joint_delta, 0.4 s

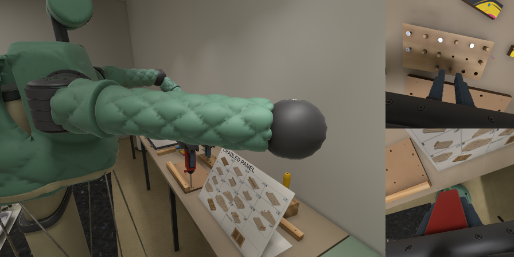R joints 88 36 -108 136 75 -78 101, 472 -47 1047, -1 0 -100, 2 -100 0, 42. L joints 86 49 -121 107 75 -59 71, 686 279 872, 0 0 -100, 15 -99 0, 20. Torso joints 850. Base. Camera 250 -824 1515, 27 89 -36, 95 -31 -3

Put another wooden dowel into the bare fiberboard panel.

R511602484521495507420490 L498499500497500502498500 T502 B500500500
